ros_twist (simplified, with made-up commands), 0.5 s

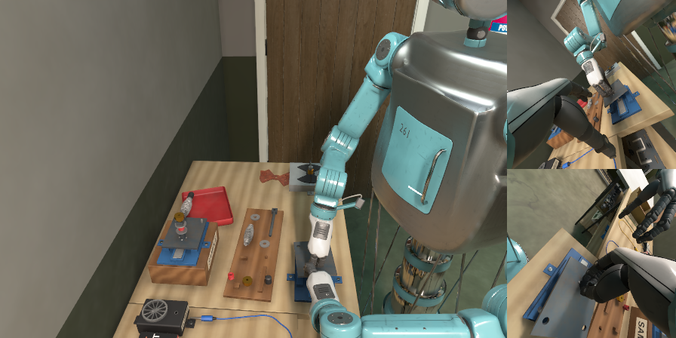R 336 -22 80, -1 -33 -94, 50 82 -29, 7, tips 15 34 124, 24 58 126, 6 56 125. L 403 138 130, -6 -44 -90, 11 89 -44, 96, tips 15 12 123, 24 -105 124, 6 -106 125. Base. Camera 657 649 825, -20 -82 -53, -97 25 -3

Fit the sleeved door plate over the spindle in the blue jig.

right_twist: {linear: {x: 0.000, y: 0.001, z: -0.019}, angular: {x: 0.00, y: 0.00, z: 0.00}}
right_gripper: {position: 0.000}
right_thumb: {thumb_x: 0.000, thumb_y: 0.000, thumb_z: 0.000}
right_index: {index_x: 0.000, index_y: 0.000, index_z: 0.000}
right_middle: {middle_x: 0.000, middle_y: 0.000, middle_z: 0.000}
left_twist: {linear: {x: 0.000, y: 0.000, z: 0.000}, angular: {x: 0.00, y: 0.00, z: 0.00}}
left_gripper: {position: 0.096}
left_thumb: {thumb_x: 0.000, thumb_y: 0.000, thumb_z: 0.000}
left_index: {index_x: 0.000, index_y: 0.000, index_z: 0.000}
left_middle: {middle_x: 0.000, middle_y: 0.000, middle_z: 0.000}
cmd_vel: {linear: {x: 0.000, y: 0.000}, angular: {z: 0.000}}
